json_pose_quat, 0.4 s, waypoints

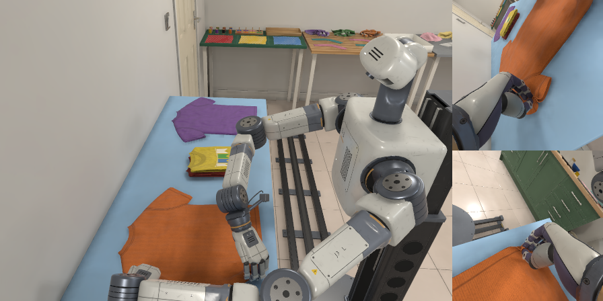R 376 195 15, 0 2 -100, -58 82 2, 2, tips 16 43 120, 21 58 123, 4 61 124, -12 60 122, -28 62 109. L 664 301 15, 20 -6 -98, 13 99 -3, 1, tips 16 -43 120, 21 -57 123, 4 -62 124, -12 -59 122, -28 -61 110. Base. Camera 426 797 816, 5 -83 -55, -100 -6 1
{"right": {"position": [0.376, 0.195, 0.015], "rotation": [0.001, -0.303, 0.953, 0.009], "gripper": 0.002, "thumb": [0.016, 0.043, 0.120], "index": [0.021, 0.058, 0.123], "middle": [0.004, 0.061, 0.124], "ring": [-0.012, 0.060, 0.122], "little": [-0.028, 0.062, 0.109]}, "left": {"position": [0.664, 0.301, 0.015], "rotation": [0.103, 0.065, 0.992, -0.024], "gripper": 0.001, "thumb": [0.016, -0.043, 0.120], "index": [0.021, -0.057, 0.123], "middle": [0.004, -0.062, 0.124], "ring": [-0.012, -0.059, 0.122], "little": [-0.028, -0.061, 0.110]}, "base": [0.000, 0.000, 0.000]}

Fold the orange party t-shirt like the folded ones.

{"right": {"position": [0.379, 0.191, 0.014], "gripper": 0.000, "thumb": [0.017, 0.057, 0.114], "index": [0.021, 0.049, 0.121], "middle": [0.004, 0.055, 0.123], "ring": [-0.012, 0.058, 0.122], "little": [-0.028, 0.060, 0.109]}, "left": {"position": [0.664, 0.296, 0.014], "gripper": 0.000, "thumb": [0.018, -0.058, 0.115], "index": [0.020, -0.047, 0.120], "middle": [0.004, -0.054, 0.122], "ring": [-0.012, -0.056, 0.122], "little": [-0.028, -0.058, 0.110]}}
